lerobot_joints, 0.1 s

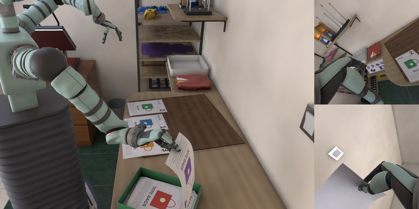R joints -18 112 -39 100 138 89 -37, 302 -764 249, 52 -69 -50, 10 -53 84, 0, tips 13 30 106, 14 41 105, 5 37 58. L joints 114 50 -86 109 107 -92 114, 466 39 365, 0 0 -100, -100 0 0, 81, tips 13 10 103, 18 -89 104, 3 -90 105. Torso joints 344. Base. Camera -56 -1208 722, 47 73 -49, 84 -54 0
{"right_j1.pos": -18.1, "right_j2.pos": 111.9, "right_j3.pos": -38.9, "right_j4.pos": 99.8, "right_j5.pos": 138.0, "right_j6.pos": 89.1, "right_j7.pos": -37.3, "right_grip.pos": 0, "right_thumb_x.pos": 12.8, "right_thumb_y.pos": 29.8, "right_thumb_z.pos": 105.6, "right_index_x.pos": 14.3, "right_index_y.pos": 40.8, "right_index_z.pos": 104.8, "right_middle_x.pos": 5.5, "right_middle_y.pos": 36.8, "right_middle_z.pos": 58.3, "left_j1.pos": 114.5, "left_j2.pos": 49.6, "left_j3.pos": -85.7, "left_j4.pos": 108.9, "left_j5.pos": 106.5, "left_j6.pos": -92.3, "left_j7.pos": 114.3, "left_grip.pos": 100, "left_thumb_x.pos": 12.7, "left_thumb_y.pos": 10.3, "left_thumb_z.pos": 103.3, "left_index_x.pos": 17.8, "left_index_y.pos": -89.0, "left_index_z.pos": 104.3, "left_middle_x.pos": 3.4, "left_middle_y.pos": -89.5, "left_middle_z.pos": 105.2, "t1.pos": 344.0, "forward.pos": 0.0, "left.pos": 0.0, "turn_left.pos": 0.0}

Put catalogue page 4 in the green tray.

{"right_j1.pos": -18.1, "right_j2.pos": 111.9, "right_j3.pos": -38.8, "right_j4.pos": 99.8, "right_j5.pos": 138.0, "right_j6.pos": 89.1, "right_j7.pos": -37.3, "right_grip.pos": 0, "right_thumb_x.pos": 13.4, "right_thumb_y.pos": 38.9, "right_thumb_z.pos": 103.0, "right_index_x.pos": 15.3, "right_index_y.pos": 35.0, "right_index_z.pos": 102.8, "right_middle_x.pos": 5.5, "right_middle_y.pos": 36.8, "right_middle_z.pos": 58.2, "left_j1.pos": 114.5, "left_j2.pos": 49.6, "left_j3.pos": -85.7, "left_j4.pos": 108.9, "left_j5.pos": 106.5, "left_j6.pos": -92.3, "left_j7.pos": 114.3, "left_grip.pos": 100, "left_thumb_x.pos": 12.7, "left_thumb_y.pos": 10.3, "left_thumb_z.pos": 103.3, "left_index_x.pos": 17.8, "left_index_y.pos": -89.0, "left_index_z.pos": 104.3, "left_middle_x.pos": 3.4, "left_middle_y.pos": -89.5, "left_middle_z.pos": 105.2, "t1.pos": 344.0, "forward.pos": -0.1, "left.pos": 0.0, "turn_left.pos": 0.0}
